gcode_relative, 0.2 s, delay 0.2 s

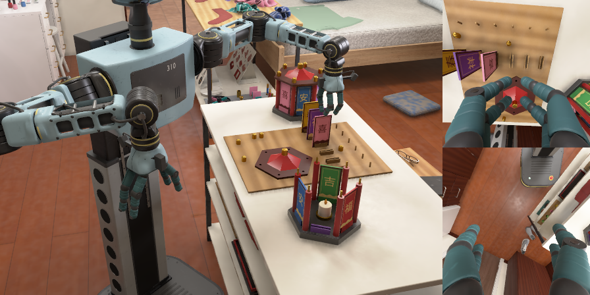R 386 -275 314, 0 0 -100, 0 100 0, 112, tips 19 -66 131, 19 66 131, -19 66 131, -19 -66 131. L 342 551 201, 0 -1 -100, 85 -53 0, 13, tips 19 15 131, 19 -14 131, -19 -15 131, -19 14 131. Base. Camera 1118 -829 979, -58 63 -51, 74 68 -1

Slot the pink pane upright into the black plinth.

T2 G91 G1 X-10.3 Y11.8 Z-10.7 A0.0 B-0.3 C-0.1 S12.9
